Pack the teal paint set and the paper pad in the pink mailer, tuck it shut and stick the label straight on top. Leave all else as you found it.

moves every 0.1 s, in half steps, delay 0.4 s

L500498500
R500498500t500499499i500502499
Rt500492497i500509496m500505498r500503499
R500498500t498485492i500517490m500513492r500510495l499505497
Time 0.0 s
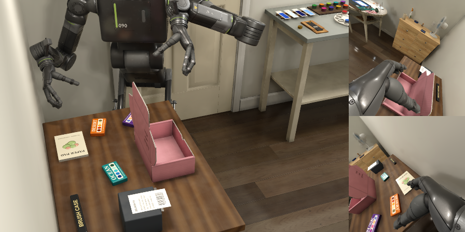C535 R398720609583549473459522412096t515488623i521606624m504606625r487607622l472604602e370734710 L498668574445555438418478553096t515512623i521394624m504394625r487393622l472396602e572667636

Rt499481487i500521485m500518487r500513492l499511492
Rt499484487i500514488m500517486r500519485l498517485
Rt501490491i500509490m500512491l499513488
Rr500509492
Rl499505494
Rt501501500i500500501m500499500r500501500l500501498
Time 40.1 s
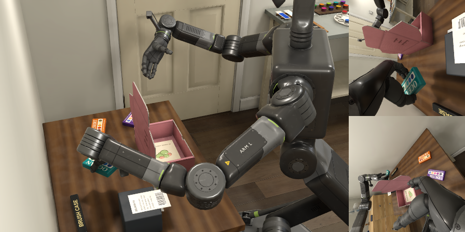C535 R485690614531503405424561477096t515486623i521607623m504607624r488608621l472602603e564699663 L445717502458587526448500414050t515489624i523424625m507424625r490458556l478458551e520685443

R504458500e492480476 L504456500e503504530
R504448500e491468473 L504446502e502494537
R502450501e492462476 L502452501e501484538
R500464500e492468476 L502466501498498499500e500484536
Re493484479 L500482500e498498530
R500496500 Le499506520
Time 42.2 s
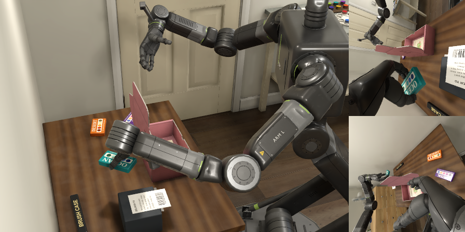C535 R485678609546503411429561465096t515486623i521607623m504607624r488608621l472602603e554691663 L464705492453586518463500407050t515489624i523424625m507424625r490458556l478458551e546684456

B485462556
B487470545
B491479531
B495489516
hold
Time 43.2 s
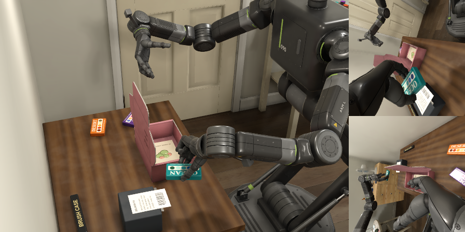C535 R486679599575503433446561442096t515486623i521607623m504607624r488608621l472602603e532691673 L508706482450587501499500400050t515489624i523424625m507424625r490458556l478458551e598684478

hold
hold
hold
hold
hold
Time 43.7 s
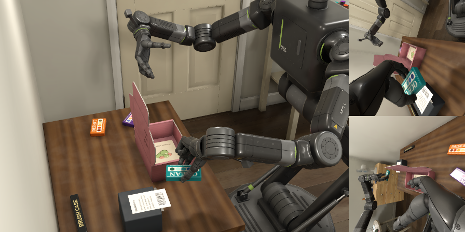C535 R487678598575503433446561442096t515486623i521607623m504607624r488608621l472602603e532691673 L508706482450587501499500400050t516489624i524424625m507424625r490457556l478458551e598684477

L505500513
L505502529
L507506555500498500500
L507506575500494500500
L511506590500492500500
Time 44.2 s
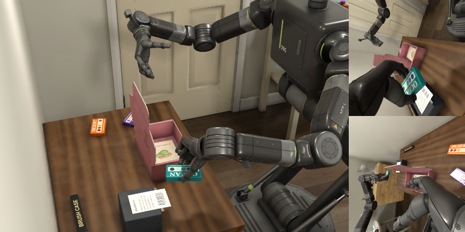C535 R486678598575503433446561442096t515486623i521607623m504607624r488608621l472602603e532691674 L508706482450587501499500400050t516489624i524424625m507424625r490457556l478458551e598684478

L514504594500492500500
L517506593500490500500
L518506594502488501500
L519506592502488501500
L517506593502486501500
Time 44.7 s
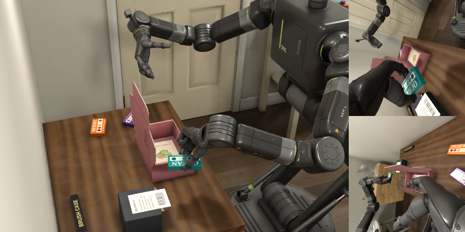C535 R487678598575503433446561442096t515486623i521607623m504607624r488608621l472602603e532691674 L510708500450587498503499400050t516489624i524424625m507424625r490457556l478458551e602691480

L509506594500486500500
L501506597500484500500
L485506593500486500500
L470506588502486501500
L454506580502488501500
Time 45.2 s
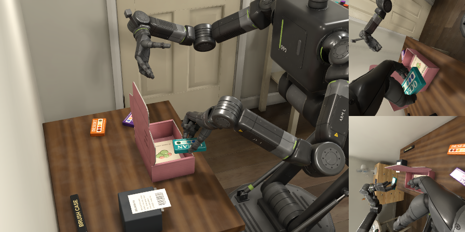C535 R487678598575503433446561442096t515486623i521607623m504607624r488608621l472602603e532691673 L513710522450587492515500401050t516489624i524424625m507424625r490457556l478458551e605699484

L445506571500488500500
L438508563500490500500
L434514557499492502500
L438526548499492502500
L446534538
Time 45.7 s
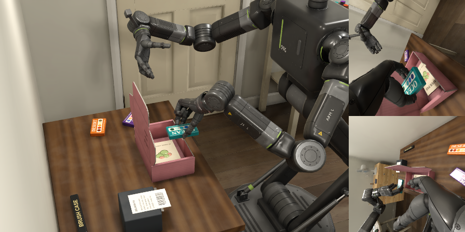C535 R486678598575503433446561442096t515486623i521607623m504607624r488608621l472602603e532691673 L506712542452587488525500403050t516489624i524424625m507424625r490457556l478458551e597702493

L463536526502496501500
L478528514
L494516504
hold
hold
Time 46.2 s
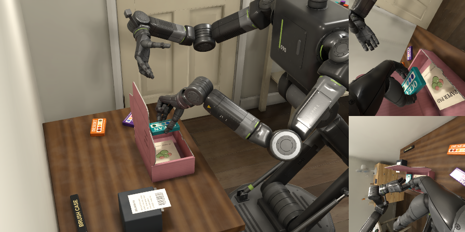C535 R486679599575503433446561442096t515486623i521607623m504607624r488608621l472602603e532691673 L491718554453587484532499405050t516489624i524424625m507424625r490457556l478458551e584702506

hold
hold
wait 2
L502498496
hold
hold
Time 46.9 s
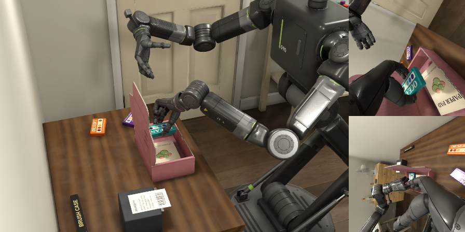C535 R486679599575503433446561442096t515486623i521607623m504607624r488608621l472602603e532691674 L489721555453587484532500405050t516489624i524424625m507424625r490457556l478458551e583703508

L503496499
hold
L503498499
L503508499
L503518499
L503532499
L503540499
L503546499
L503546499
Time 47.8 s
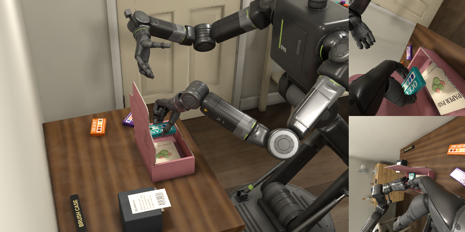C535 R486678599575503433446561442096t515486623i521607623m504607624r488608621l472602603e532691673 L489722555453587484532500405050t516489624i524424625m507424625r490457556l478458551e583703508

L503546499
L503546499
L501542498
L503538499
L503528499499500502500
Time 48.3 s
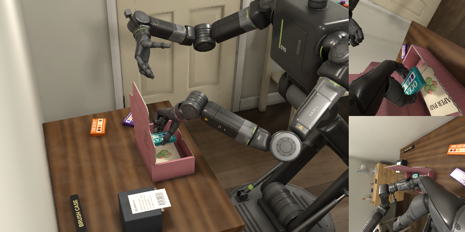C535 R486678599575503433446561442096t515486623i521607623m504607624r488608621l472602603e532691673 L489733555453587484532500405050t516489624i524424625m507424625r490457556l478458551e587707510

L503520499
L503512499
L503506499
L503502499
hold
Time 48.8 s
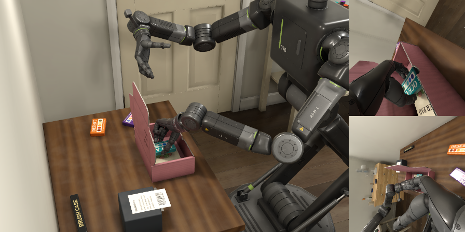C535 R486679599575503433446561442096t515486623i521607623m504607624r488608621l472602603e532691673 L489743554452586484532500405050t516489624i524424625m507424625r490457556l478458551e589709511

hold
L501498498t501490499i499506499m499505499
Lt500499500i500500501m500501500
Lt500501500i500499500m500499500
L503498499t500501500i500498500m500498500
Lt500501500i500497500m500497500
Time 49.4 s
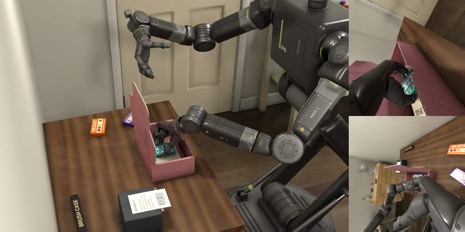C535 R486678599575503433446561442096t515486623i521607623m504607624r488608621l472602603e532691673 L489745554452586484532500405050t516489624i524424625m507424625r490457556l478458551e589710511

Lt500502500i500497500m500497500
Lt499505500i500490500m500492500r500502503l500501503
Lt499503500i500489499r500503504
Lt499500500i500491499r500502506l501502506
Lt499498500i500498500l500501503
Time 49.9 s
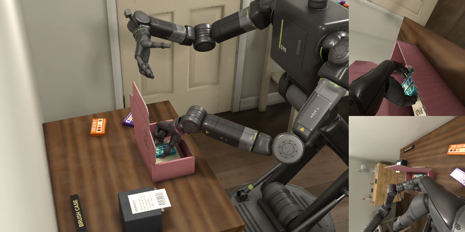C535 R486679599575503433446561442096t515486623i521607623m504607624r488608621l472602603e532691673 L489745554452586484532500405055t516492624i524422626m507421625r490457556l478458551e589710511

Li500502500
Lr500500502l500500502
Li500502500r500500502
Lr500500502
Lr500500502l501500502
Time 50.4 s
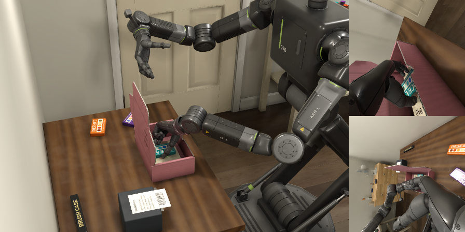C535 R486678599575503433446561442096t515486623i521607623m504607624r488608621l472602603e532691673 L489745554452586484532500405065t515493624i524412625m507414625r490460563l478460556e589710511

hold
L503494499
L503488499
L501476498
L501464498
L503446499
L503432499e484486496
L501418498504496497500
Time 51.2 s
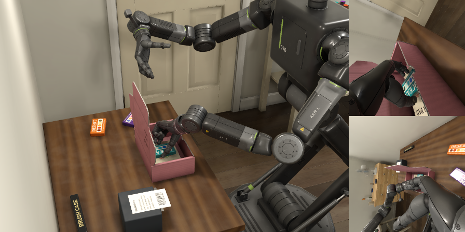C535 R486678599575503433446561442096t515486623i521607623m504607624r488608621l472602603e532691673 L489743554452586484532500405065t515493624i524413625m507414625r490460566l479460559e588709511

L501412498509490495500
L501406498519482494500
L503402499527472491500
L505402498535464488500
L508408497538462486500e486480488
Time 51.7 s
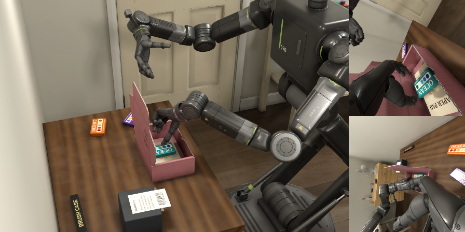C535 R486678599575503433446561442096t515486623i521607623m504607624r488608621l472602603e532691673 L489726554454587484535502406065t515493624i524413625m507414625r490460566l479460559e585705509

L509412495541460485500e489482486
L509416491541458485500
L507422486543458485500
L504426478542460487500e494488495
L501430471540460486500e494480481
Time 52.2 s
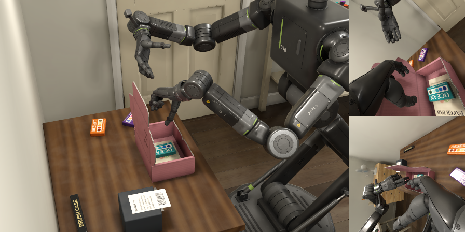C535 R486679599575503433446561442096t515486623i521607623m504607624r488608621l472602603e532691673 L490706555464593497558519421065t515493624i524413625m507414625r490460566l479460559e582702509

L495434469536462486500e490478484
L495450473528472489500
L496464480519482494500
L498482490510490498500
L500492496
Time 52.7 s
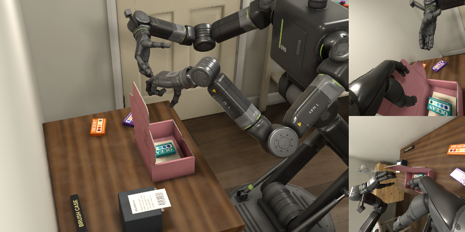C535 R486678599575503433446561442096t515486623i521607623m504607624r488608621l472602603e532691673 L491688551473594519583533456065t515493624i524413625m507414625r490460566l479460559e580699507

L503498499500500500500
hold
hold
Rt505503501i500502499m500501500
Rt534524502i501512494m500508499r500503499
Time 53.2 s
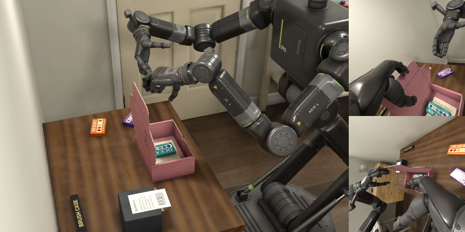C535 R486678599575503433446561442096t515486623i521607623m504607624r488608621l472602603e532691673 L490682548474593527589534469065t515493624i524413625m507414625r490460566l479460559e578697506

Rt557554490i503522487m500522495r499512495l497508495
Rt552580469i505528480m501534487r497520491l494510493
Rt513587454i504524480m501529486r496526484l490517486
Rt485564463m501517488r496520486l491514486
Rt479533480i501505494m500509491l493512487
Rt490511493m500507493r499507494l497504495
Rt492505498m500505495r500505495l499502497
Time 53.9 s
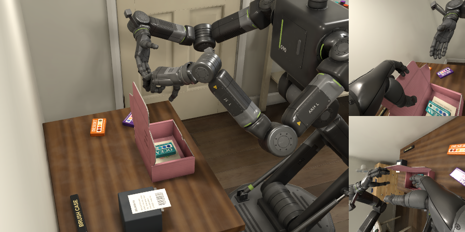C535 R486678599575503433446561442067t580554604i525634606m504638616r486625614l468610599e532691673 L490682548474593527589534469065t515493624i524413625m507414625r490460566l479460559e578697506

R507504495502498505500 L501496498t500494500i500506500m500505500
R517518488505494512500 L496492498
R531538478511488523500 L491488500t500495500i500506500m500505500
R545560464518482536500t501500500 L487486498t500496500i500505500m500505500
R553572451521478544500 L483484498t500496500i500505500m500505500
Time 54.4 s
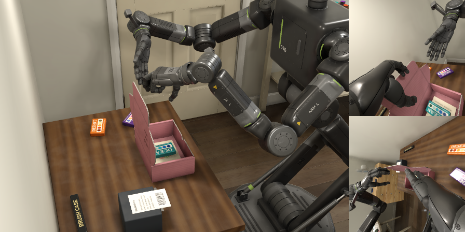C535 R486679599575503433446561442030t558603574i527643597m505653603r483644599l460622586e532691673 L490682548474593527589534469064t515493624i524414625m507414625r490460566l479460559e578697506

R555576443522478546500 L479480497t500496500i500505500m500505500
R553576437522478546500t499500500 L475480497t500496500i500505500m500505500e484468488
R549574433520478546500 L474480494t500496500i500505500m500505500e485464481
R548578430521476548500t498501500 L473482491t500496500i500505500m500505500
R549580428523476552500 L472484493t500496500i500504500m500505500
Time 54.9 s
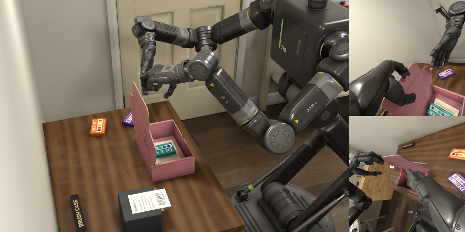C535 R495693591578531446439553441030t557603574i527643597m505653602r483644598l460623585e534695672 L486680548474593527589534469047t515485624i524423625m507423625r490460566l479460559e575693507

R546580434524474554500 L474488494t500496500i500504500m500505500
R538576445524474554500t499500500 L478492496t500496500i500504500m500505500e490480497
R526564461522478546500 L482494496t500496500i500504500m500505500e494480490
R515546478516484535500 L487496496t500496500i500504500m500505500e496482489
R507526490509490522500t501500500 L491498496t500496500i500505500m500505500e497488492
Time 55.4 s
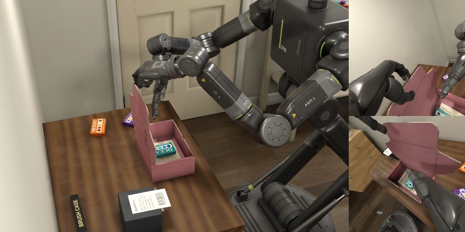C535 R507714576566569470432537437029t556604574i527643597m505653602r483645598l460623585e535699665 L479676546474593527589534469033t515479624i524431625m507431625r490460566l479460559e570686505

Lt500495500i500505500m500506500
R502502501 Lt500495500i500505500m500506500
Lt500495500i500505500m500506500
Rt501500500 Lt500495500i500505500m500506500
Lt500495500i500505500m500506500
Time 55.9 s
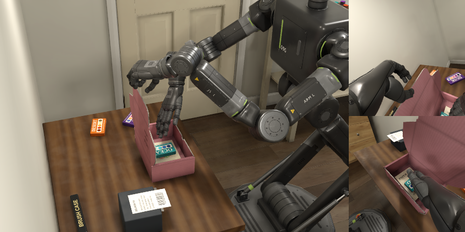C535 R510727569545589489433526431029t555604574i527643597m505653602r483644598l460623585e535700661 L475675545474593527589534469021t515474624i524437625m507438626r490460566l479460559e569683504

Rt499500500 Lt500495500i499505500
Rt497501500 L502498501t500495500i499505500
Rt496501500 L503498504t500495500
R502498501t499500500 Lt500495500
hold
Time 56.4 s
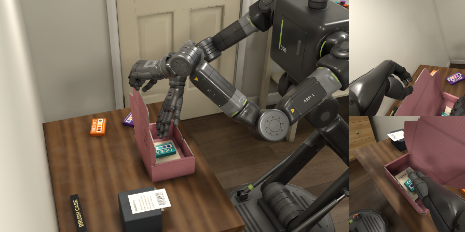C535 R510728569544589490433525431030t557603574i527643597m505653602r483644598l460623585e535700661 L475675545474593527589534469003t515465624i524445626m507449626r490460566l479460559e569682503

Lt500495498i500503499m499502498
Lt500490496i499505498m499505497r500500498l500500498
Li499505498r500500497
R502500501 Lt500497499i499502499m500501499r500500497l501500497
R502514501 L503502499r500500497
